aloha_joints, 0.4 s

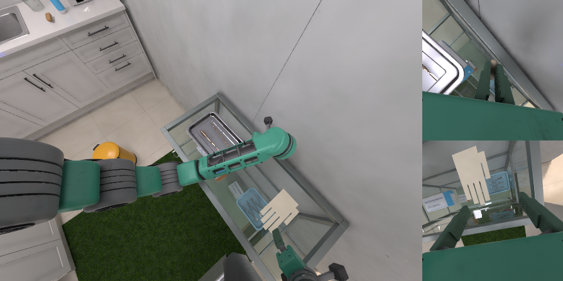R joints 0 -52 51 121 136 125 -44, 334 -236 1119, 34 0 -94, 0 -100 0, 104. L joints -22 21 1 90 118 120 10, 562 96 1051, 35 24 -91, 57 -82 0, 10. Torso joints 468. Base. Camera 234 44 1664, 22 29 -93, 79 -61 0
[-0.391, 0.368, 0.019, 1.571, 2.063, 2.101, 0.182, 0.10, 0.004, -0.902, 0.888, 2.119, 2.378, 2.188, -0.772, 1.00, 0.468, 0.000, 0.000, 0.000]

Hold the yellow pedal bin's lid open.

[-0.283, 0.086, 0.143, 1.914, 2.062, 2.285, -0.289, 0.00, 0.003, -0.902, 0.887, 2.120, 2.378, 2.187, -0.771, 1.00, 0.468, 0.000, 0.000, 0.000]
